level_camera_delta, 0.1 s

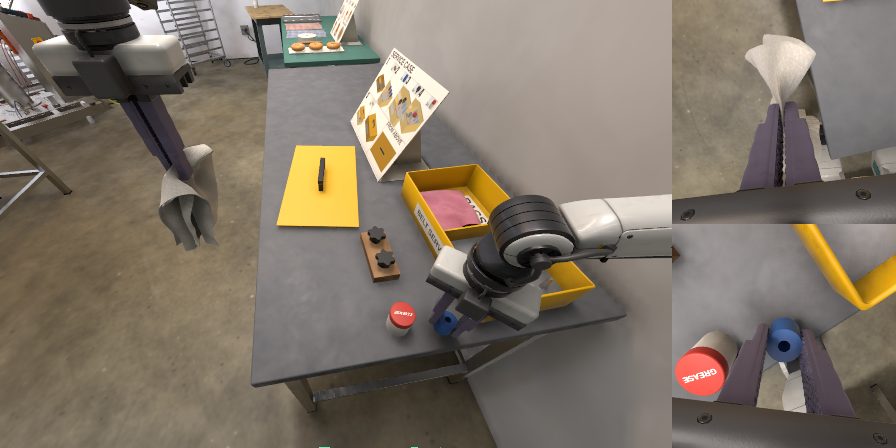R 201 458 171, 0 100 0, 82 1 -57, 30. L -243 230 320, 0 100 0, 100 0 5, 4. Base. Head 0 48. Camera 503, 0 74 67, 100 0 0

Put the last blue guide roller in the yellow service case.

R501454500499499500490 L500500500500500500496 B500500500
